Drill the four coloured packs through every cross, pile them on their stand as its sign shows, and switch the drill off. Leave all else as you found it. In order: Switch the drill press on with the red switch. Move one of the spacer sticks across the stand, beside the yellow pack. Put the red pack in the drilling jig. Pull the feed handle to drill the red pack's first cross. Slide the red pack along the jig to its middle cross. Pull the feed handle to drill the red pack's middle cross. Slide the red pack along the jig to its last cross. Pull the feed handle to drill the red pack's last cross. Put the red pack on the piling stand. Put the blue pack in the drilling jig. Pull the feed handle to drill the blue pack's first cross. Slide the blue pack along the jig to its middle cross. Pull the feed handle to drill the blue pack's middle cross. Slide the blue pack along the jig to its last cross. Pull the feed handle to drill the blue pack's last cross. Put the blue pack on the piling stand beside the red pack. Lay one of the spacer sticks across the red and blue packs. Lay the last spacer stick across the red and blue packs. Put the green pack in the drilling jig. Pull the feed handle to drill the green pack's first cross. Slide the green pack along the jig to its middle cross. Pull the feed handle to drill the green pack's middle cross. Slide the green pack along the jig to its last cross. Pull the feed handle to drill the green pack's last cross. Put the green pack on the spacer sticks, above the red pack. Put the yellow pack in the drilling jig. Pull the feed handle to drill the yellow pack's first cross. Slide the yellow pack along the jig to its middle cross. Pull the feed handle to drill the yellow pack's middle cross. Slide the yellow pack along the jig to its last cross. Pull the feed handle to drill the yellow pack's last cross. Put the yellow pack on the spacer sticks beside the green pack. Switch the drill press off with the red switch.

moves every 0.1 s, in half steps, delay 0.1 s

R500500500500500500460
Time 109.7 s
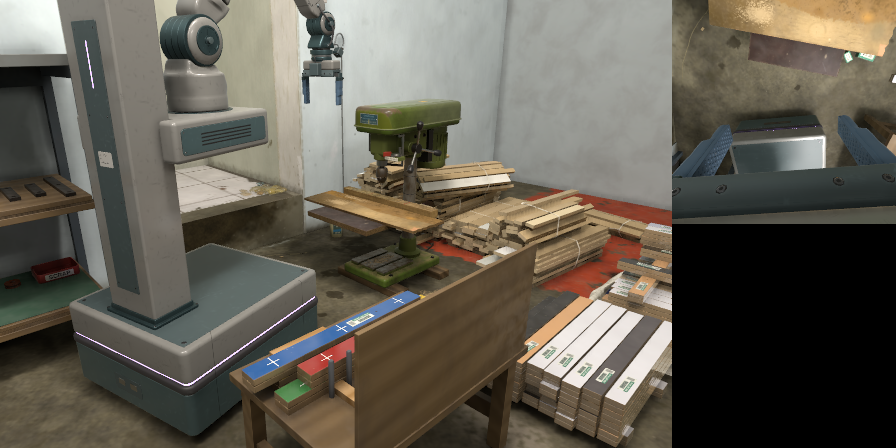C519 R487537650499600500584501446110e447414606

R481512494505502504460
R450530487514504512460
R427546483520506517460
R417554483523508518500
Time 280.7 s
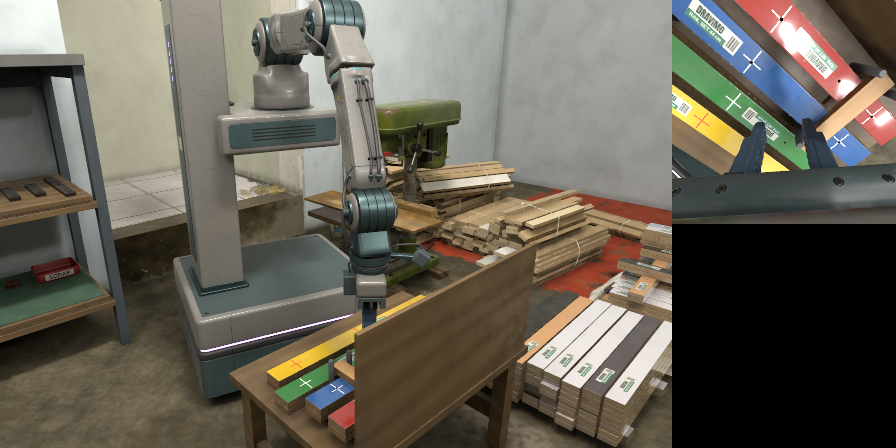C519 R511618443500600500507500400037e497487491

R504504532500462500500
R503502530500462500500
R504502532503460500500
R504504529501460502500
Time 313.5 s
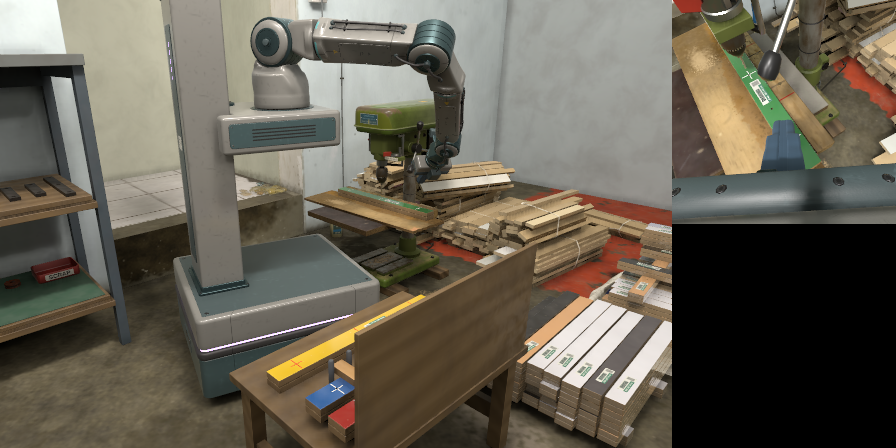C519 R567600644482567572598503521000e552497548

R540566457479534496500
R539566458481532494500
R530574467483528498500
R519578478486522498500
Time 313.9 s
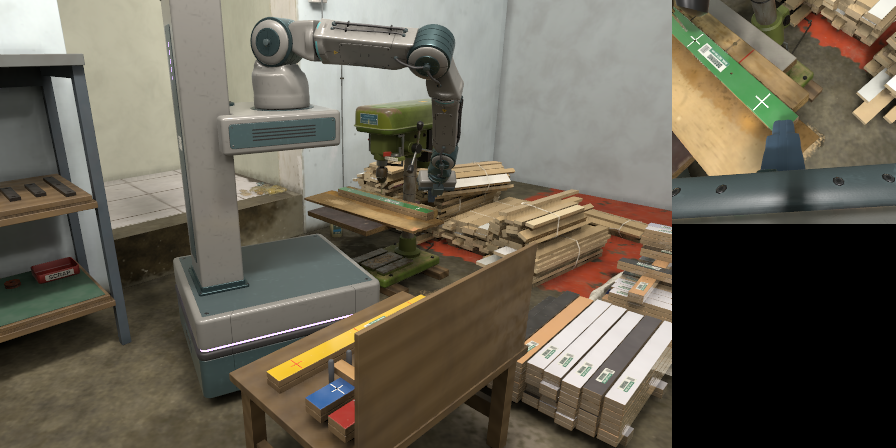C519 R575614636501577564600502497000e553500550

R495564506492514499500
R473542530
R454518555
R437506570
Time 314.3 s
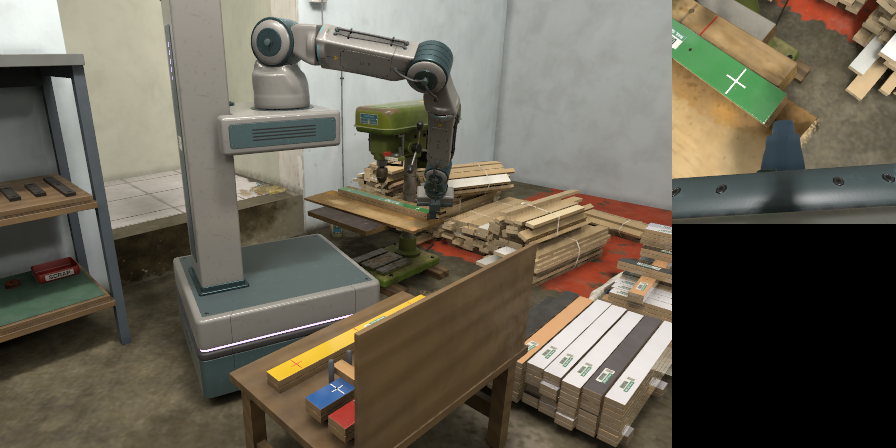C519 R576627636508581558599501485000e553508554

R427500580
R427498580e505518546
R429500579e503520548
R431500577
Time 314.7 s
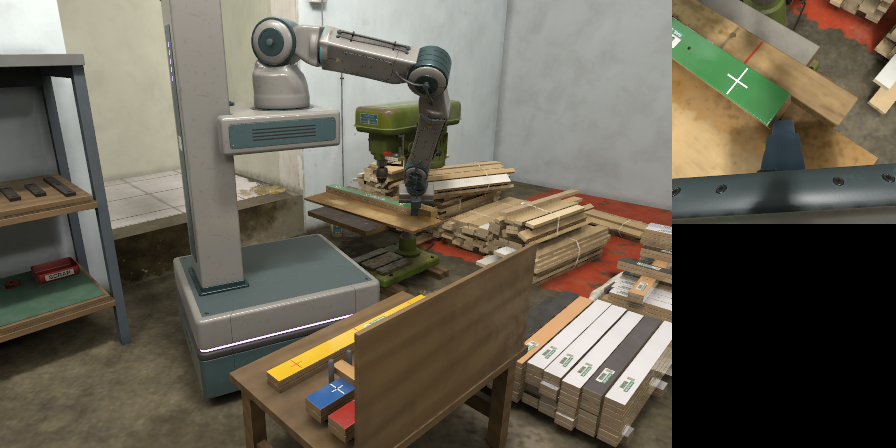C519 R562628651508581558599500486000e555511564

R437500573
R446498561
R468498537
R488494511
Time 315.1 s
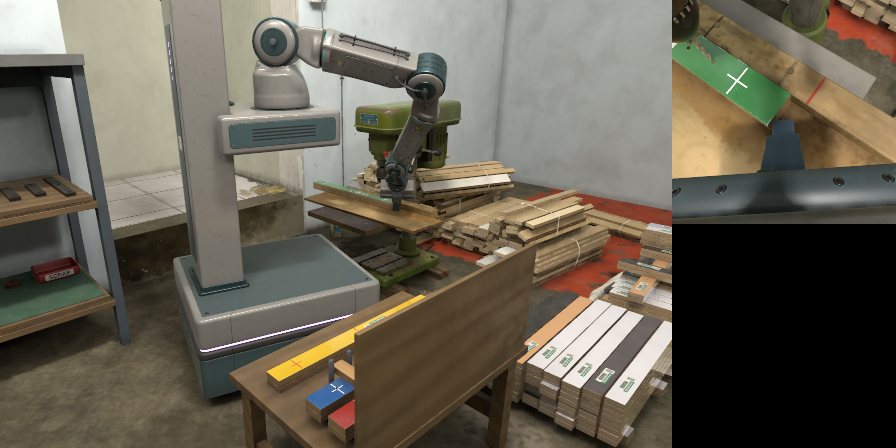C519 R549628666508581558599501486000e555514575

R502474489502498499500
R507454472502494499500
R521452449503488500500
R535462431503484500500
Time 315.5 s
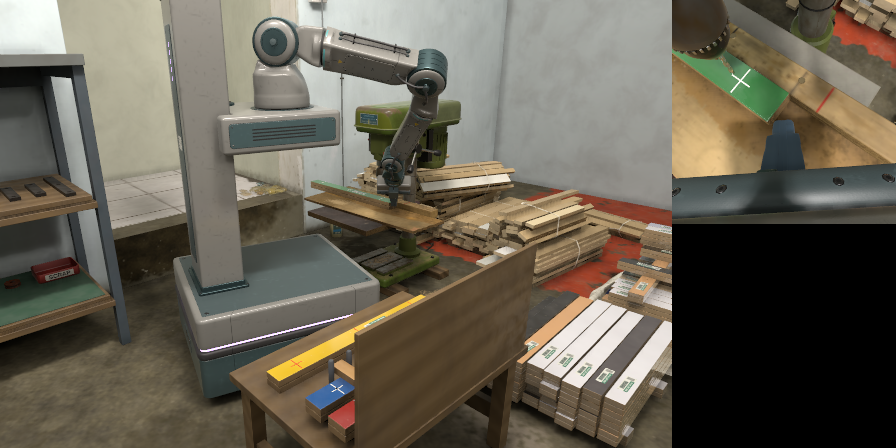C519 R548623665508581559599500487000e556510574

R546460425504480499500
R548448431506478501500
R547430447506480501500
R545416463503482500500
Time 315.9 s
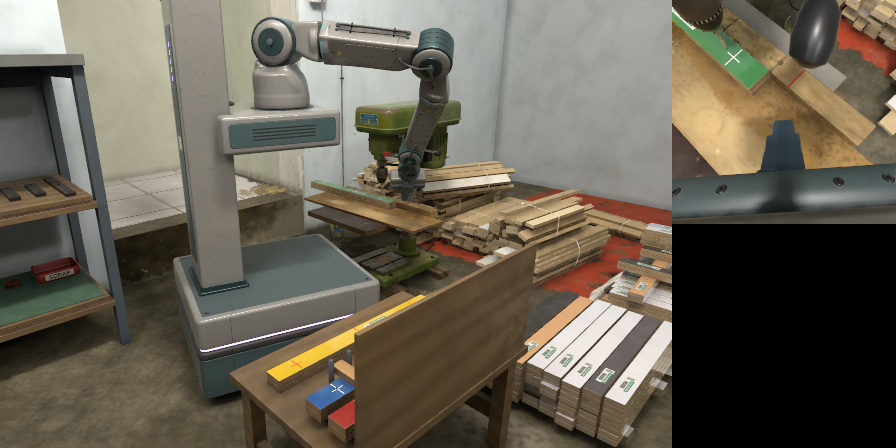C519 R556614651500579561600500501000e556499560

R542408479503484500500
R541408484503486500500
R533416488504488502500e491430494
R528430491503490500500e490442497
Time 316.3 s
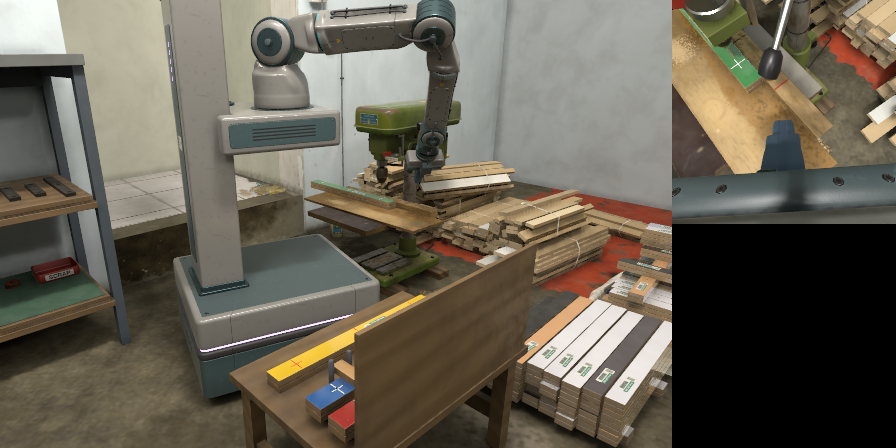C519 R565596645492578563599500512000e554482555

R516460495503494500500
R506486498
hold
hold
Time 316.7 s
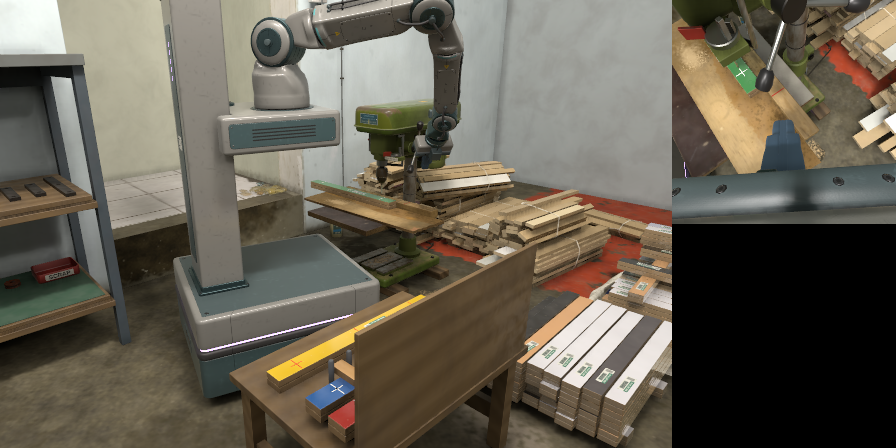C519 R569587643489576564599500517000e553474555

hold
R500500500
hold
hold
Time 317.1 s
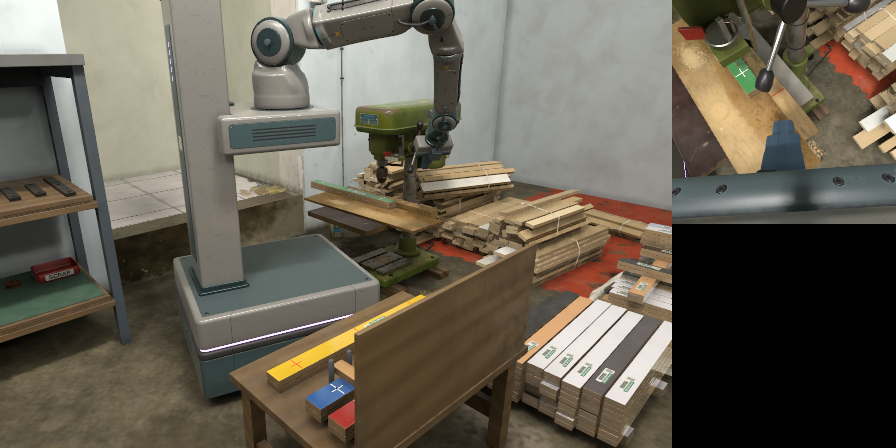C519 R569587643489576564599500517000e553474555

hold
hold
hold
hold
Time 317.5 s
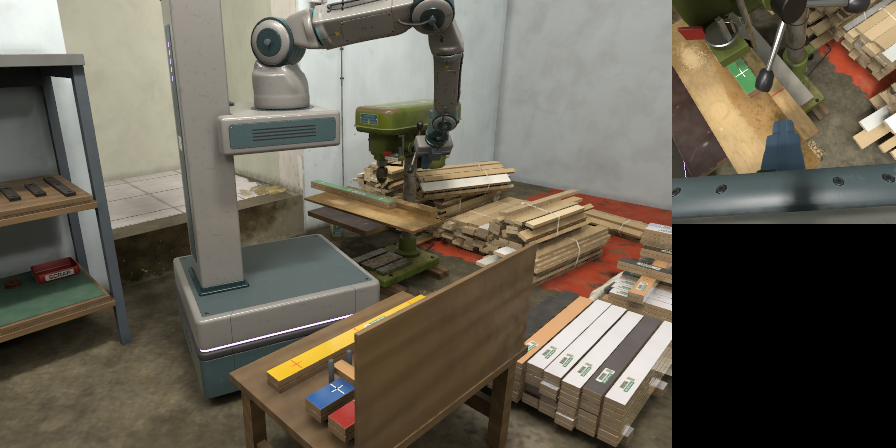C519 R569587643489576564599500517000e553474555

R485498516510488503500
R470498533520476507500
R462498539524470509500
R462496539524470509500
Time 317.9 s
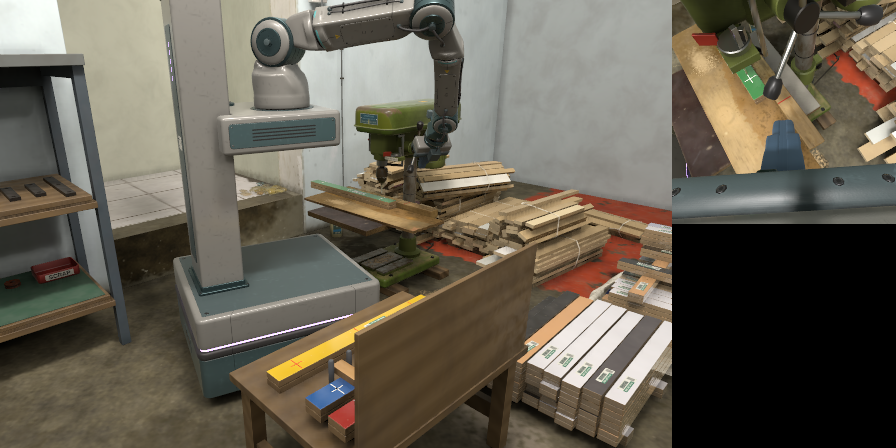C519 R566586647482572567597501525000e553479553

R459498541524470509500
R458506547524472509500
R464522552518482507500
R478540554508492504500
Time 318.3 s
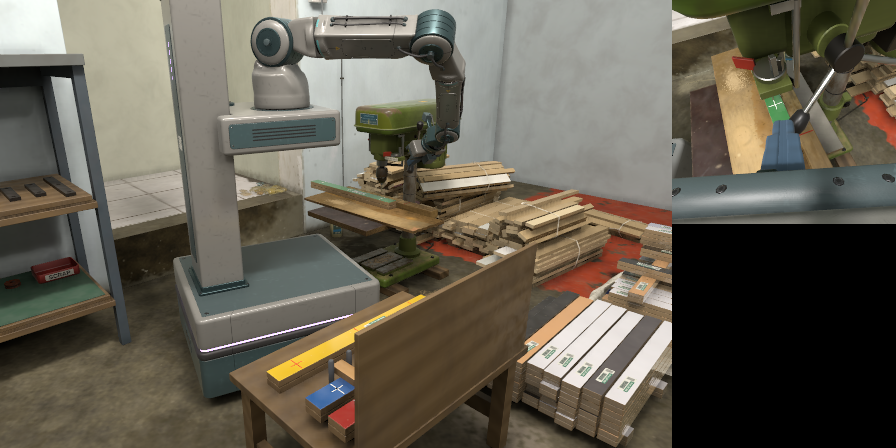C519 R557587656461556573588501547000e555497554

R505552549
R530560543
R553558543
R562548546499500498500
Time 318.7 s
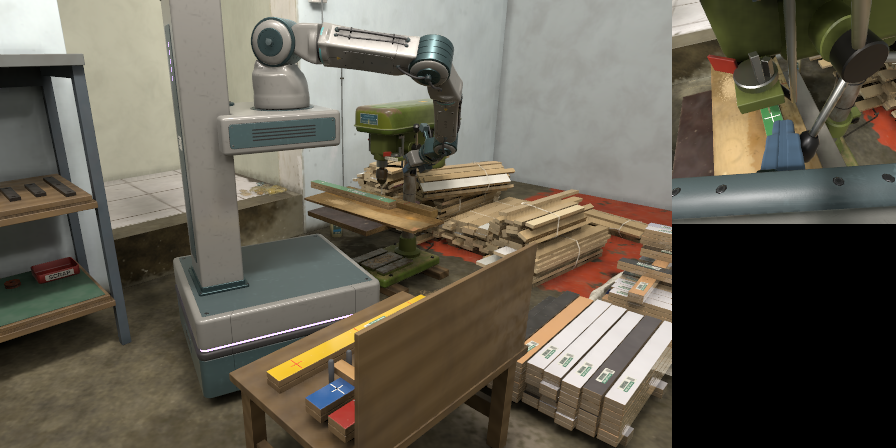C519 R558596665459554573587501548000e555505562

R560530540
R550516533
R543506527
R548502527
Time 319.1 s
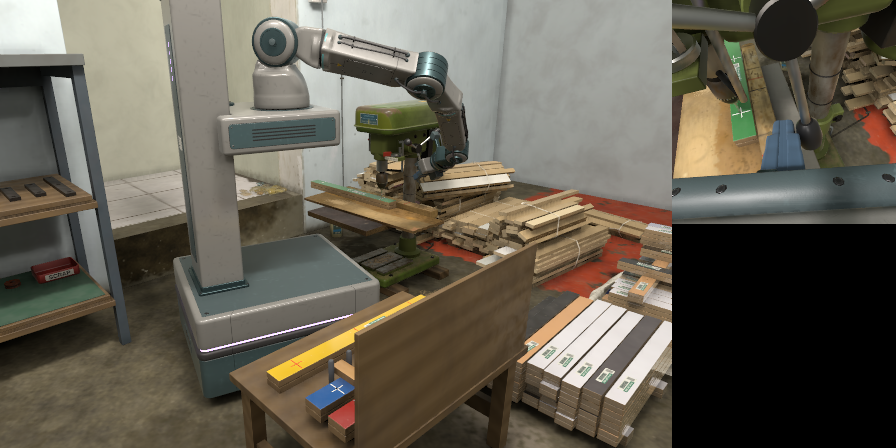C519 R568602673458554573587500550000e555514574

R548496527
R547490529
R547486529
R549482528
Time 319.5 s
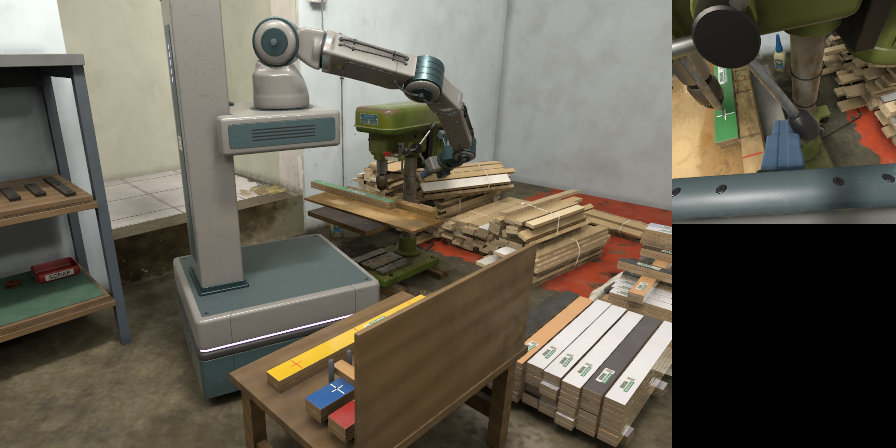C519 R575601677458554573587500550000e555516581

R546476528
R545472526
R538466527
R535462524
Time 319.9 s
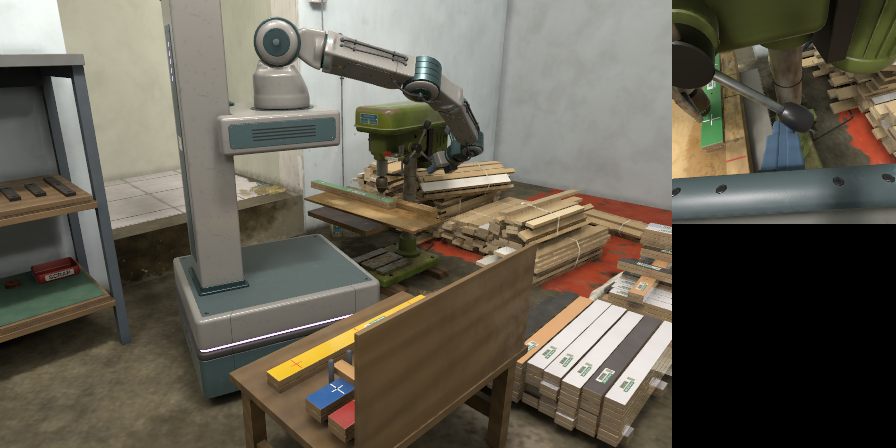C519 R581598681458554573587500550000e555516587

R530462520
R525462516
R521464514
R518464514
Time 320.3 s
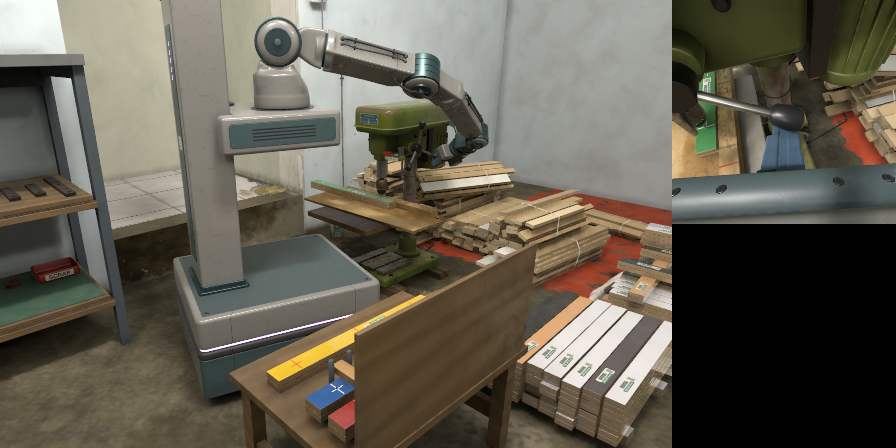C519 R586592684458555572587501550000e555513591

R517462512
R513462510
R509472508
R504486505
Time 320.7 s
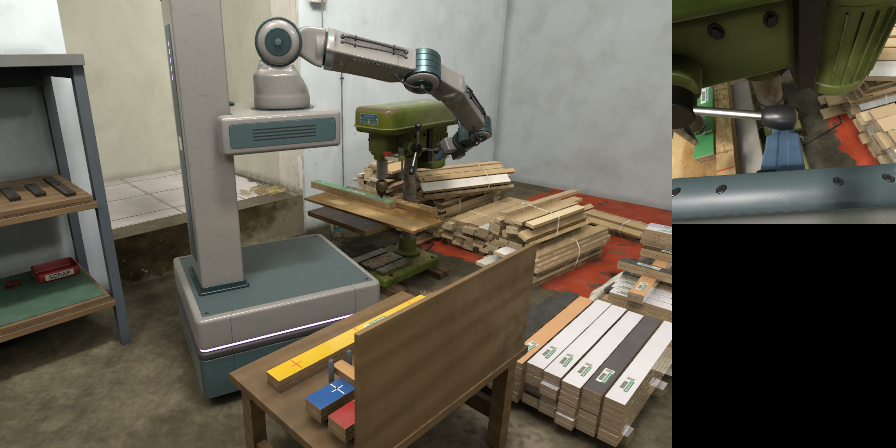C519 R588587685459555573587500549000e556510592

hold
hold
hold
R488522494
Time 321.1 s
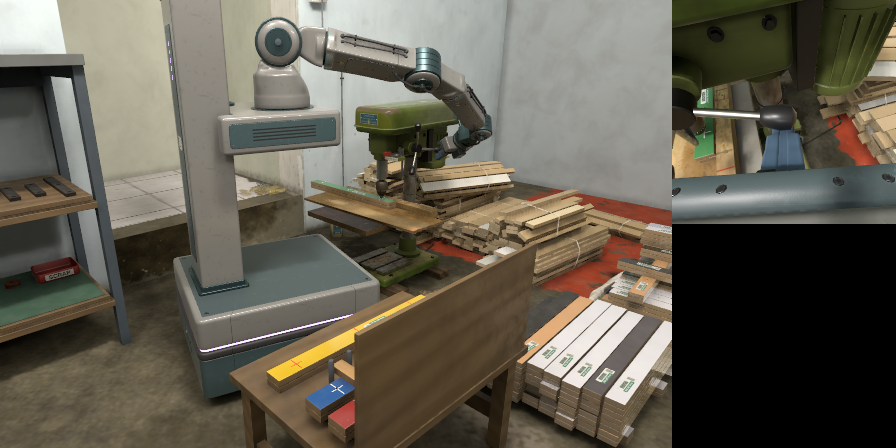C519 R588587685459555573587501549000e555510592

R471556482
R446576465
R429560459
R410536450
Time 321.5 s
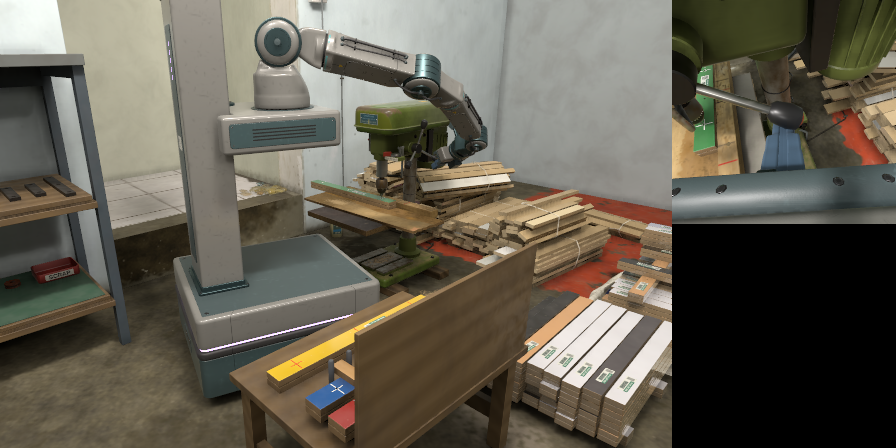C519 R584597682460555573588500548000e555515588

R399508449
R403480445
R412462443
R434450452
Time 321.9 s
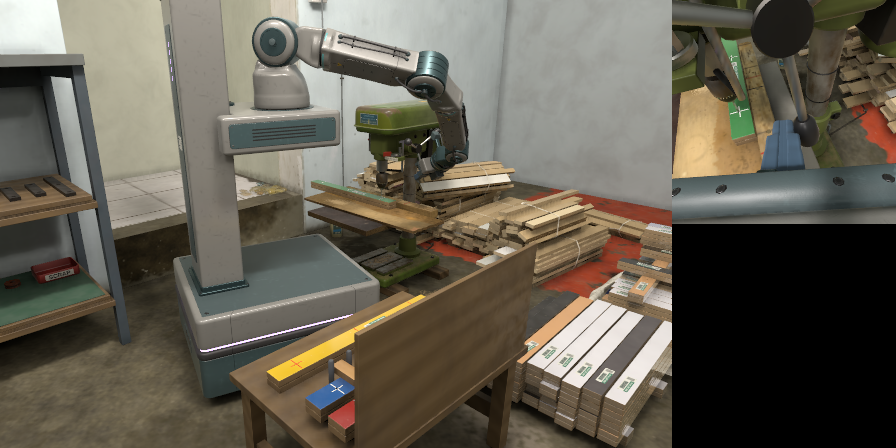C519 R565601670460555573588500548000e556512570

R457446460e499442448
R480444463e497444457
R496446455e495446456
R505460446496502498500
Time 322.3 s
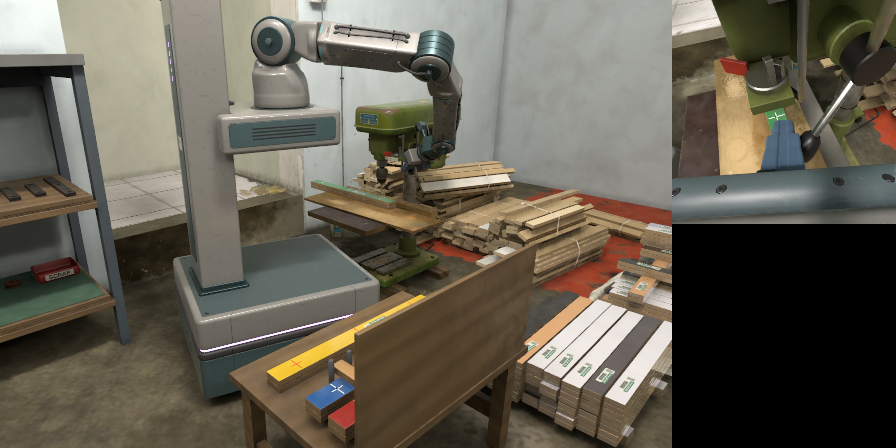C519 R554590661459555573587500549000e555498556

R488476441488500497500
R458502444475498494500
R435520447467498492500
R419528449463498490500
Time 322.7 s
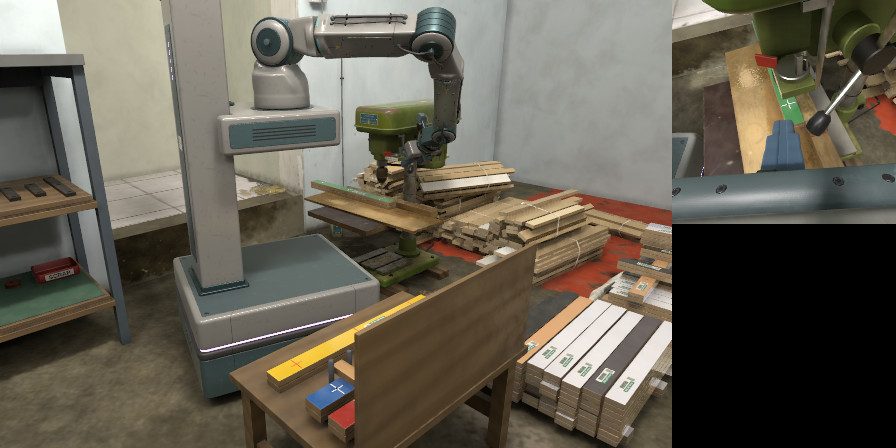C519 R550587649461564566587503548000e554484554

R416530448462498489500
R415528451462498489500
R415528457462496489500
R410528477463494488500
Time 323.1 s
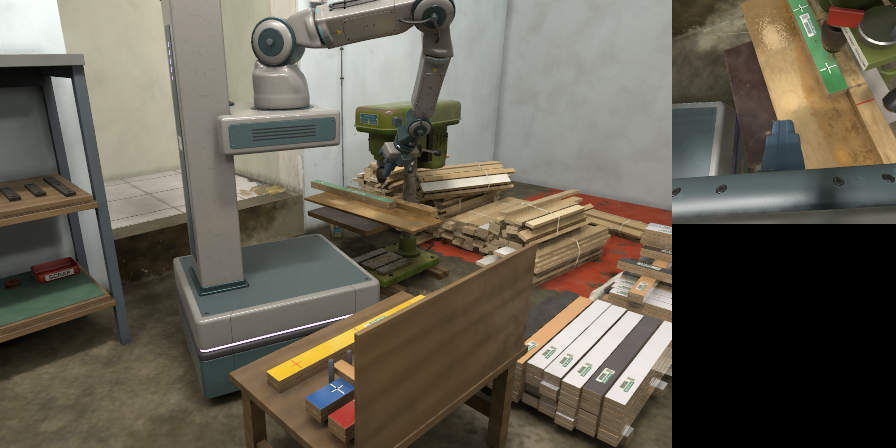C519 R535593640465580549588509548000e555472565

R406526501466492485500
R411522535474490482500
R420516560481488482500
R426514578488486484500
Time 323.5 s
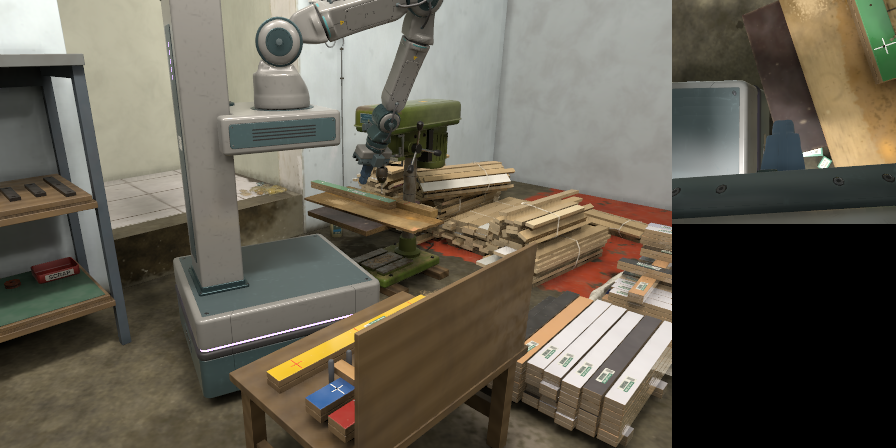C519 R516598640473592527586511549000e552463598

R429512586491486484500e422494662
R433510591492486483500e404494652
R435510589492486483500e387490645
R435510589494486485500e368490634
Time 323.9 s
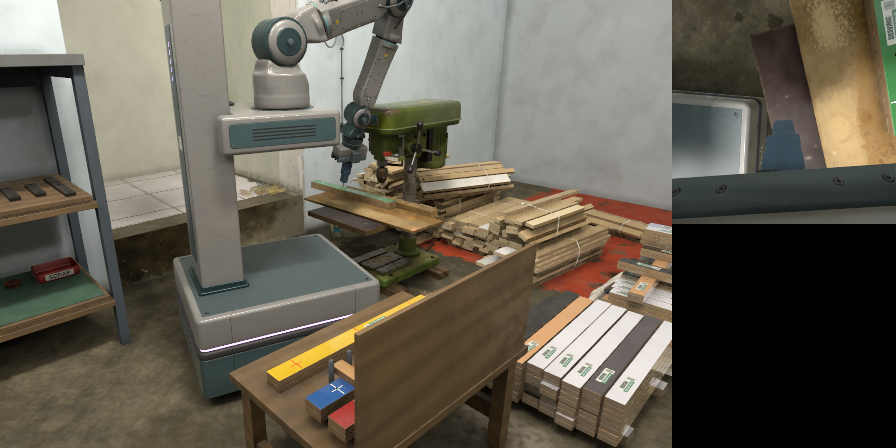C519 R502601657482597518582505557000e536461632

R435512589494486485500e356492621
R439512591492486483500
R447512595492486483500
R466518601491488484500
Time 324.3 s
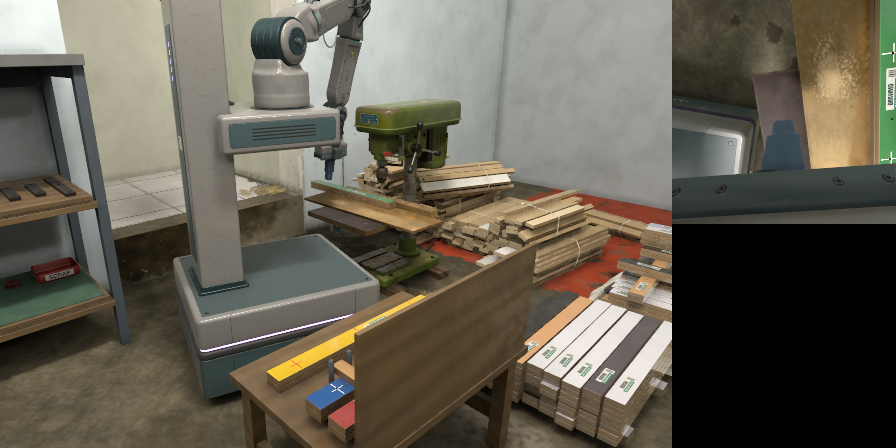C519 R489604675491599512577499564000e507460658

R488522604490492487500
R515524604490496490500
R539526596491500492500
R562530586491502494500
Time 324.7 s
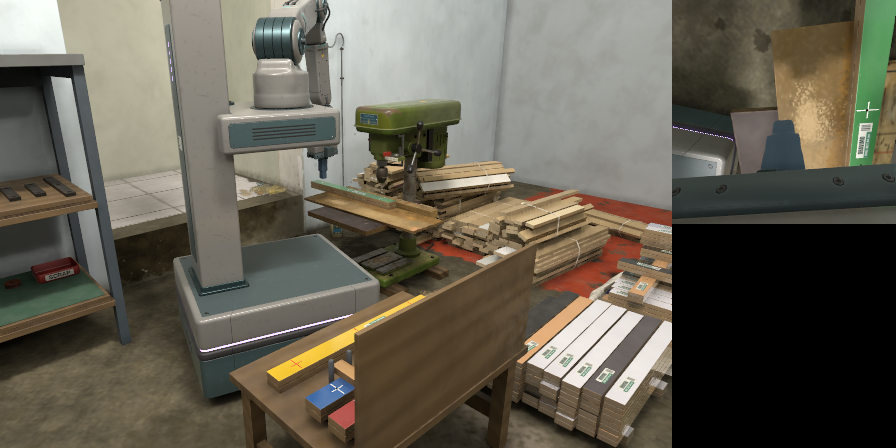C519 R486608696500600504572497569000e477465670

R572530576492504496500
R572526566492504496500
R560522553493504498500
R536514531e507544502
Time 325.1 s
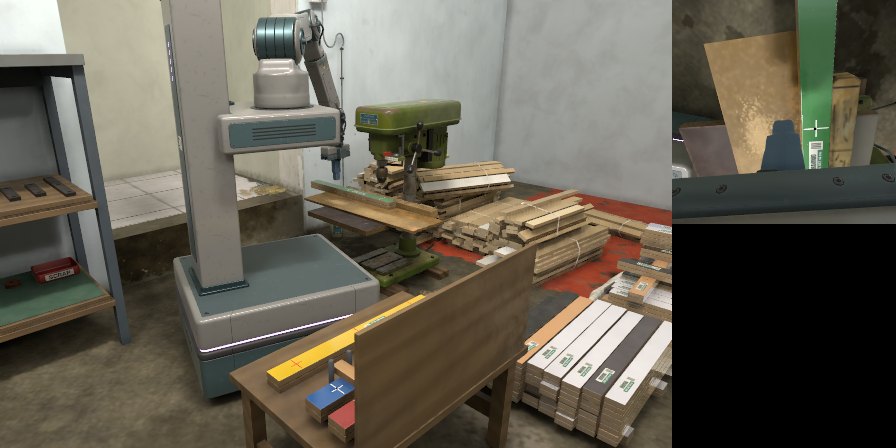C519 R499614712503600498574500567000e473481674

R514504512
hold
hold
hold
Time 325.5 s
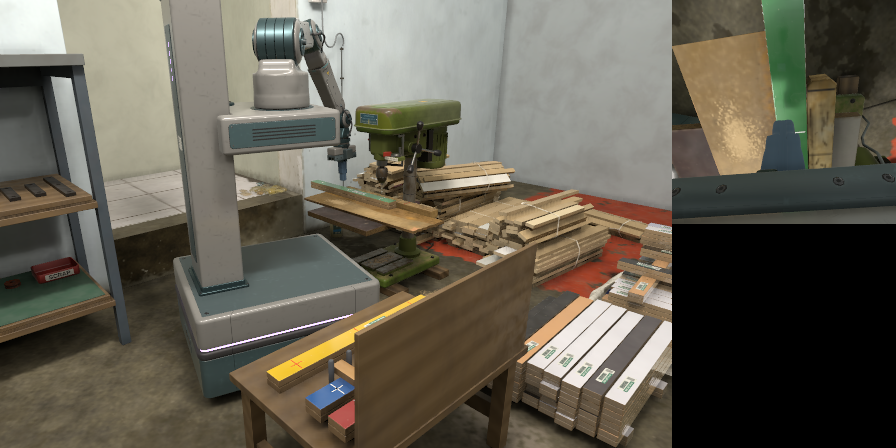C519 R504615717503600496575500567000e474487674

hold
hold
hold
hold
